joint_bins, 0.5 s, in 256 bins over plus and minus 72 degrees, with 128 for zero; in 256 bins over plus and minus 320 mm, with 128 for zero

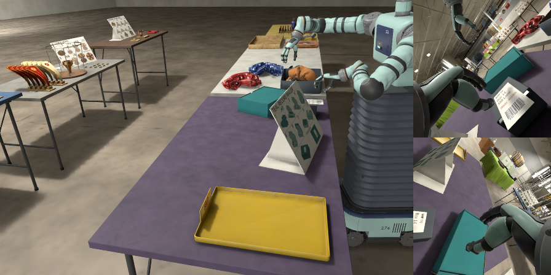R joints 74 56 -55 107 92 -80 53, 524 -111 283, 1 -1 -100, 81 58 0, 57, tips 13 5 105, 18 74 106, 4 75 105. L joints 50 38 -79 134 18 -106 114, 383 19 154, 46 -13 -88, -83 30 -48, 28, tips 13 -19 104, 18 -60 105, 4 -61 105. Torso joints 283. Base. Camera 835 1721 698, 9 -90 -43, -100 -7 -6

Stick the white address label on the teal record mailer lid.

128 128 128 128 128 128 128 180 128 128 128 128 128 128 128 128 128 108 115 107 115 81 112 149 102 128 131 129 128 126 128 128 127 128 128 128 128 128
